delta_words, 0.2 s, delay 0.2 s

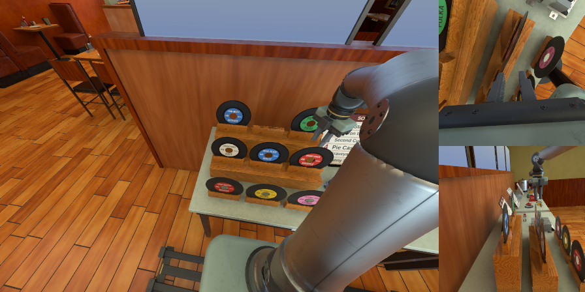R 378 403 394, 0 100 0, 35 0 -94, 24. Base. Camera 727, 0 74 67, 100 0 0

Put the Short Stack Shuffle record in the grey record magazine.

R right 12 down 5 near 1 cw 17
